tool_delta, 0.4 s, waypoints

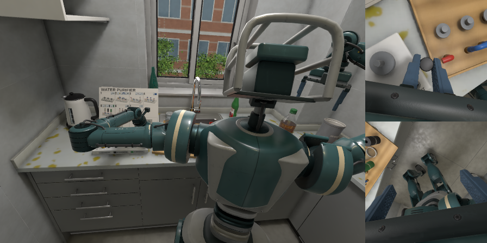R 521 227 603, 0 100 0, 75 1 -67, 110. L -154 587 844, 30 87 40, 80 0 -60, 20. Base. Camera 686, 3 50 87, 100 -7 0

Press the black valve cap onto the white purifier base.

R500500500 L430475487487503523480 B500500500
